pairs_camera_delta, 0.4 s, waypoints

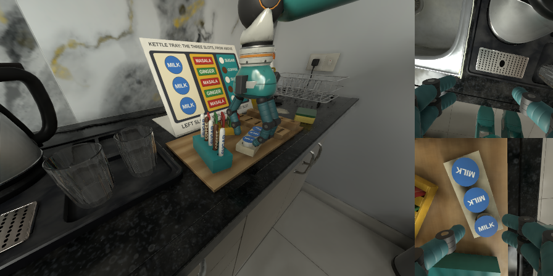R 98 -10 333, 5 88 48, 62 35 -70, 45, tips 0 -32 145, 12 30 147, -12 30 147. L -350 -15 15, 0 86 51, 66 -38 65, 70, tips 0 44 146, 12 -42 147, -12 -42 147. Base. Head -38 30. Camera 213, 0 -87 -50

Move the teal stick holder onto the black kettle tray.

R: position x=-55 y=-11 z=-25 rotation rx=+0.7 ry=+5.3 rz=+5.0 grip=+79 thumb thumb_x=+0 thumb_y=-40 thumb_z=+1 index index_x=+0 index_y=+40 index_z=+0 middle middle_x=+0 middle_y=+42 middle_z=+0 | L: position x=+0 y=+0 z=+0 grip=+1 thumb thumb_x=+0 thumb_y=+0 thumb_z=+0 index index_x=+0 index_y=+0 index_z=+0 middle middle_x=+0 middle_y=+0 middle_z=+0 | base forward=+0 left=+0 turn_left=+0.0 | head pan=+0.8 tilt=-0.5
